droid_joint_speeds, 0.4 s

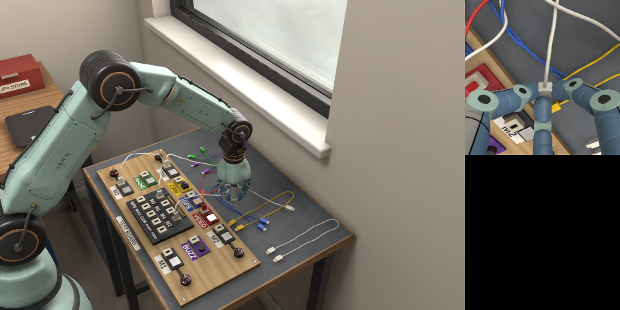R joints 23 30 93 6 48 55, 472 -209 66, 1 1 -100, 13 -99 -1, 8, tips 0 -12 146, 13 10 147, -7 4 145. Torso joints 228. Base. Camera -279 -744 934, 64 46 -61, 58 -81 0

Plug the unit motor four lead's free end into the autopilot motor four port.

[-0.03, -0.13, 0.06, -0.03, 0.08, -1.04, 1.00, 0.000, 0.006, -0.003, -0.008, -0.008, -0.007, 0.009, -0.005, -0.006, 0.000, 0.000, 0.000, 0.000]
